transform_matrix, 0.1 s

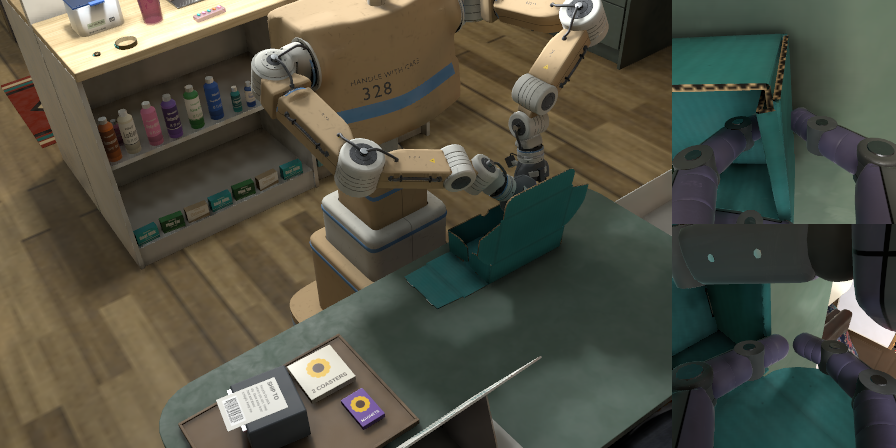R 460 150 81, 29 72 -63, 3 65 76, 2, tips 0 -5 142, 0 14 147. L 404 153 28, 25 -8 -96, 6 100 -7, 4, tips 0 11 145, 0 -10 146. Base. Camera 1356 -911 1196, -67 38 -64, 55 83 -9
right matrix: -0.957 0.034 0.289 0.460 0.240 0.653 0.718 0.150 -0.164 0.757 -0.633 0.081; gripper: 0.002; thumb: 0.000 -0.005 0.142; index: 0.000 0.014 0.147
left matrix: -0.966 0.061 0.252 0.404 0.041 0.996 -0.082 0.153 -0.256 -0.069 -0.964 0.028; gripper: 0.004; thumb: 0.000 0.011 0.145; index: 0.000 -0.010 0.146
base: 0.000 0.000 0.000

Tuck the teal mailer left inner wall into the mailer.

right matrix: -0.958 0.038 0.285 0.459 0.236 0.671 0.703 0.142 -0.165 0.741 -0.651 0.058; gripper: 0.049; thumb: 0.000 -0.051 0.150
left matrix: -0.965 0.061 0.254 0.404 0.044 0.996 -0.072 0.153 -0.257 -0.058 -0.965 0.028; gripper: 0.000; thumb: 0.000 0.003 0.142; index: 0.000 0.003 0.140
